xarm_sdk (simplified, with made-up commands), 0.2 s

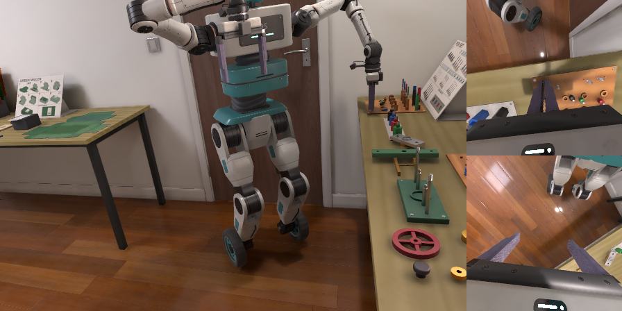R 388 -209 1076, 0 0 -100, 0 100 0, 128. L 207 519 769, 0 0 -100, -74 67 0, 5. Base. Camera 1389 -687 1264, -86 34 -39, 42 90 -13
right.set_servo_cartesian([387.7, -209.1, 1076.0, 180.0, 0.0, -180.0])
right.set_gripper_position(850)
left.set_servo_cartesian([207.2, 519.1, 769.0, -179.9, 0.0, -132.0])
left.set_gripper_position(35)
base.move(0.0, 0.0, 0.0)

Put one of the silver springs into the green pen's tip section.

left.set_servo_cartesian([209.6, 518.1, 782.5, -179.9, 0.0, -132.0])
left.set_gripper_position(0)
base.move(-0.3, -0.1, 0.0)
